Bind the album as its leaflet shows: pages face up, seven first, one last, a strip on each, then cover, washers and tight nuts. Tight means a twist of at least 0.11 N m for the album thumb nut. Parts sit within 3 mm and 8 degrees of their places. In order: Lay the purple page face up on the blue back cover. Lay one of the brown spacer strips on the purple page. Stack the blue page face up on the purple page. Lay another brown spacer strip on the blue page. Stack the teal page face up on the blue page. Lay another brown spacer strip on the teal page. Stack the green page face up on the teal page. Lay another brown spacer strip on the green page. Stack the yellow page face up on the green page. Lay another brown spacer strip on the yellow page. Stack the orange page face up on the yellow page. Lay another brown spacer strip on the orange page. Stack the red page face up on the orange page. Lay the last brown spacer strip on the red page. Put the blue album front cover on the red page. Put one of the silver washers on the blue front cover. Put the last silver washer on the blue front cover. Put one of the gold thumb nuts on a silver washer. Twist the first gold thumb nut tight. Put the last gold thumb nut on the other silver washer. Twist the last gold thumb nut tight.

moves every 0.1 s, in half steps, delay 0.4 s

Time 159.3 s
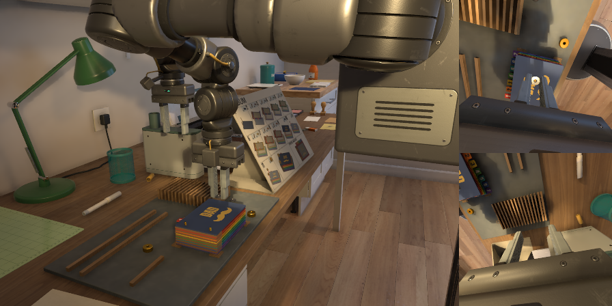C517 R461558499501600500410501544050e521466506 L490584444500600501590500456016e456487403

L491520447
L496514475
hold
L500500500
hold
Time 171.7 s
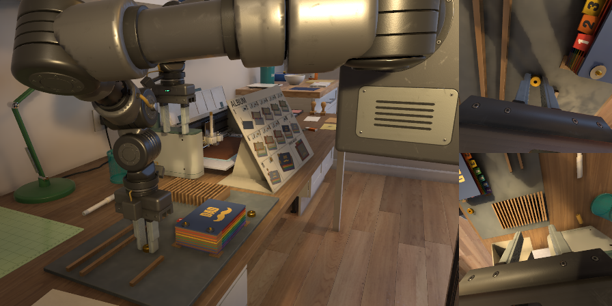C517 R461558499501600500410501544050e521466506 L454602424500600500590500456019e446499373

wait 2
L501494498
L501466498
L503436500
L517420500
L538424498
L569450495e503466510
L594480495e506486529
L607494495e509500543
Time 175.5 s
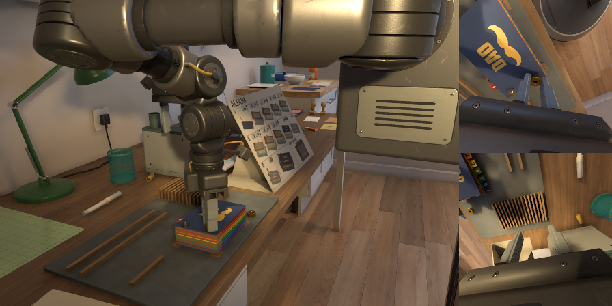C517 R461558499500600500410500544050e521466506 L487589422500600500522500402019e448492384

L500502503500606500500
L500502503500606500500
L500502503501606498500
L500502503501606498500e502492504
L502502501500608500500
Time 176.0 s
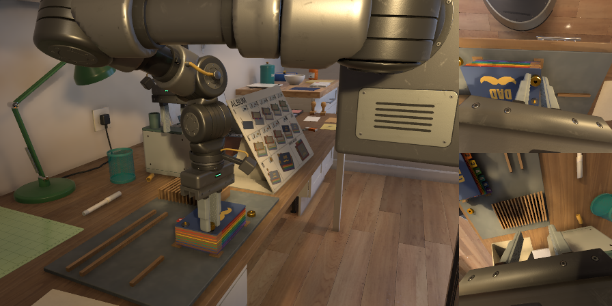C517 R461558499501600500410501544050e521466506 L487589422500600500432500427019e449491385

L502502501500608500500
L502502501501606498500
L502502501501606498500
L502502501500606500500e503494507
L503502502500606500500
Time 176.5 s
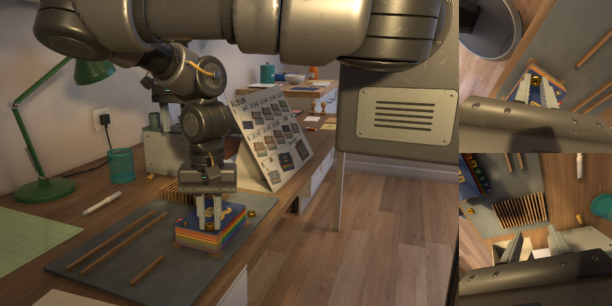C517 R461558499501600500410501544050e521466506 L487589422500600500403500525019e449489386

L503502502500606500500
L502502501500606500500
L500502500500606500504e502496504
L500502500500598500500
L500502500500564500500
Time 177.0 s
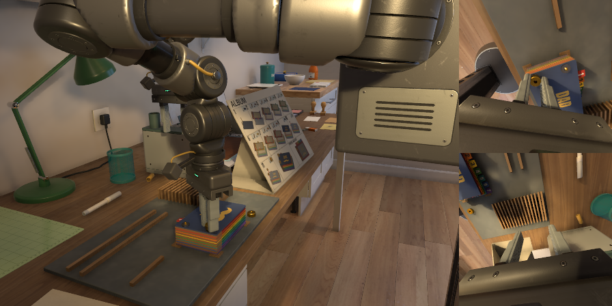C517 R461558499501600500410501544050e521466506 L487589422500600500457500590019e449488387

hold
hold
hold
hold
hold
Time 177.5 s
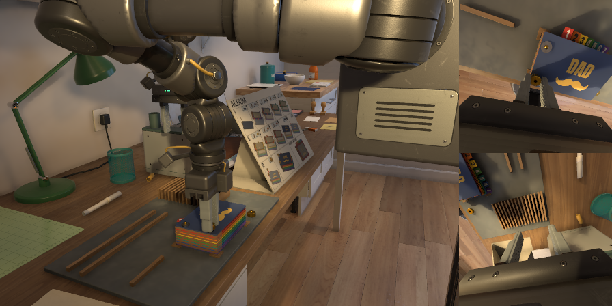C517 R461558499501600500410501544050e521466506 L487589422500600500540500592019e449487387

hold
hold
hold
L500500500500500500500
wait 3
L500500500500498500514
L500500500500488500510
L500500500500450500500
L500500500500410500500
L500500500500390500500
L500500500500388500500e500502500
L502500501500388500500
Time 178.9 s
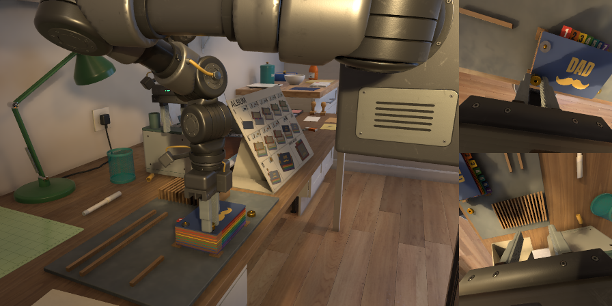C517 R461558499501600500410501544050e521466506 L487589422500600500539500592027e449487387

L502500501500386500500
L500500500500386500500
L500500500500386500500e500504497
L500500500500386500500
L500498500500388500500
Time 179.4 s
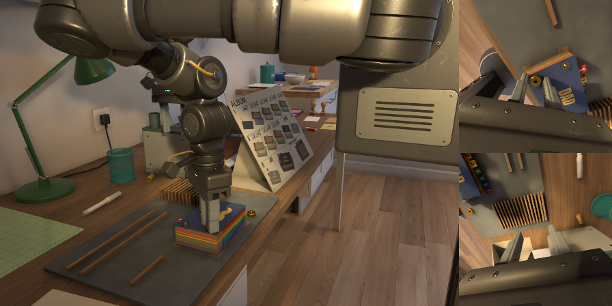C517 R461558499501600500410501544050e521466506 L487589422500600500449500586029e449488386

L500498500500386500500e500504497
L501500498500386500500
L501502498500388500500
Re499500502 L500500500500388500500e500502500
L500500500499386502500
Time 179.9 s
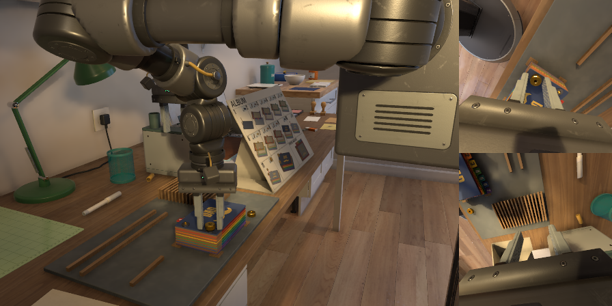C517 R461558499501600500410501544050e521466506 L487589422500600500400500499029e449490385

L500500500499388502500
L502500501500388500500
L499498502500386500500e500504500
L500500500500384500500
L501502498500386500500
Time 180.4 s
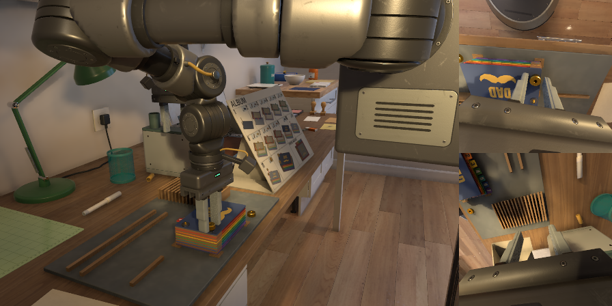C517 R461557499501600500410501544050e521466507 L487589422500600500451500413029e448491385

L501502498500386500500e500504500
L500498500500386500500
L500498500500386500500
L500500500500388500500
L500500500500386500500e500504500
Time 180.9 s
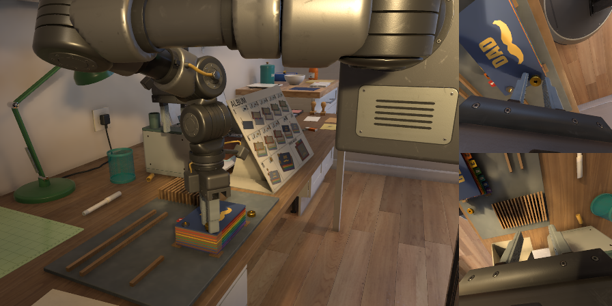C517 R461558499501600500410501544050e521466507 L487589422500600500550500413029e448494384

L500500500500392500500
L500500500500426500500
L500500500500464500486
hold
L500500500500502500500
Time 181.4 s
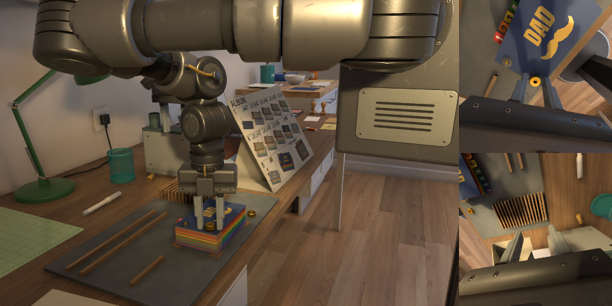C517 R461558499501600500410501544050e521466507 L487589422500600500600500500029e448495383

L502500501500512500500
L502500501500524500493
L502500501500558500500e499490504
L500500500500592500500
L500500500500610500500
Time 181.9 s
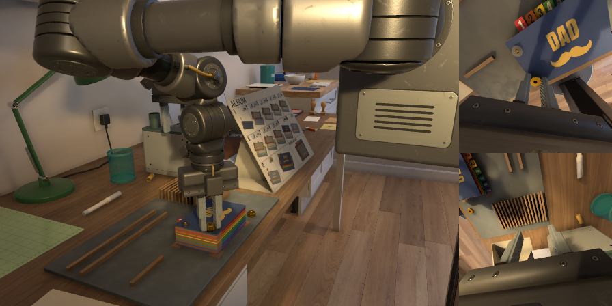C517 R461558499501600500410501544050e521466507 L487589422500600500594500534019e448495383

L500500500500612500500
L500500500500612500500
L500500500500614500500e501492506
L500500500500614500500
L500500500500614500500
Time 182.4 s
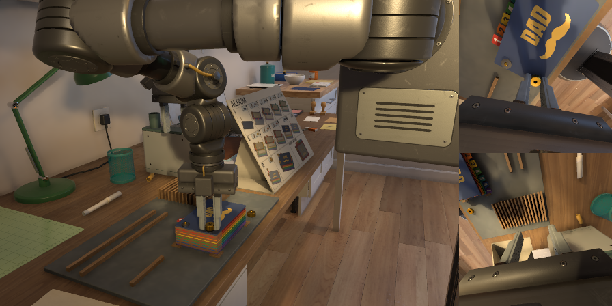C517 R461558499500600500410501544050e521466507 L487589422500600500596500473018e448494384

L502500501500614500500
L502500501500614500500e501488506
L502500501500614500500
L502500501500614500500
L502500501500614500500
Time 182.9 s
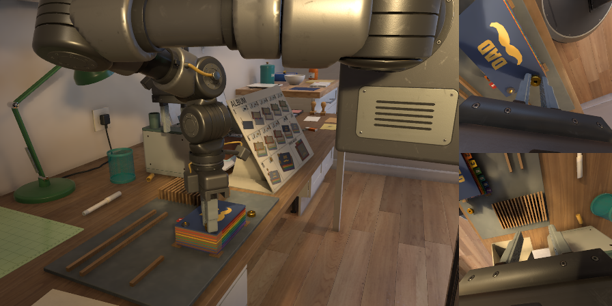C517 R461558499501600500410501544050e521466507 L487589422500600500526500403018e448493384

L500500500500614500500
L500500500500614500500e500490503
L500500500500612500500
L500500500500614500500
L502500501500614500500
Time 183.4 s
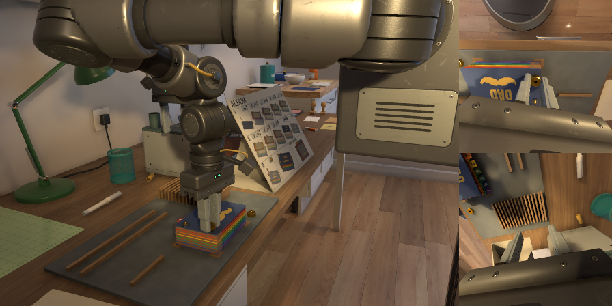C517 R461558499501600500410501544050e521466507 L487589422500600500430500429018e448491385

L502500501500614500500e500494503
L502500501500612500500
L502500501500614500500
L502500501500614500500e500494503
L500500500501614498500
